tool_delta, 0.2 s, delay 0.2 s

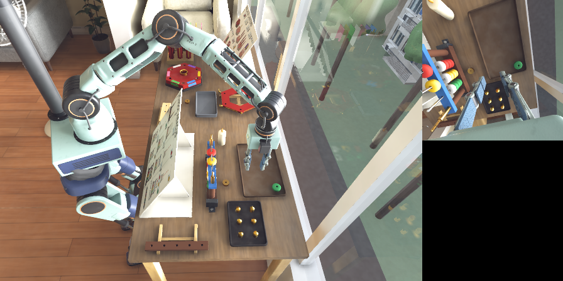R 175 773 562, -1 100 0, 100 1 3, 42. Base. Camera 921, 2 75 66, 100 -2 0

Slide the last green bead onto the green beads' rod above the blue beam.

R488580555499500500500 B500500500
